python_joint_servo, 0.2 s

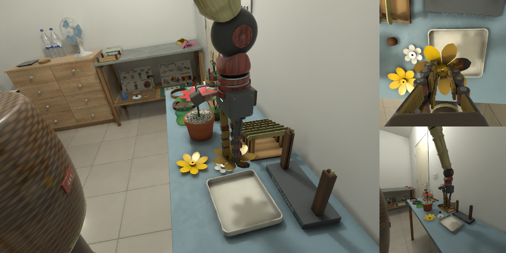R joints 1 32 38 84 1 26 -2, 595 -8 144, -1 0 -100, 0 -100 0, 20. Torso joints 418. Camera 440 -386 489, 12 84 -54, 97 -22 -12
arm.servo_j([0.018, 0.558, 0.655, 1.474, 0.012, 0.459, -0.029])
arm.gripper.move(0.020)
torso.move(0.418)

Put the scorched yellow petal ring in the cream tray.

arm.servo_j([0.071, 0.647, 0.672, 1.418, -0.003, 0.405, -0.069])
arm.gripper.move(0.014)
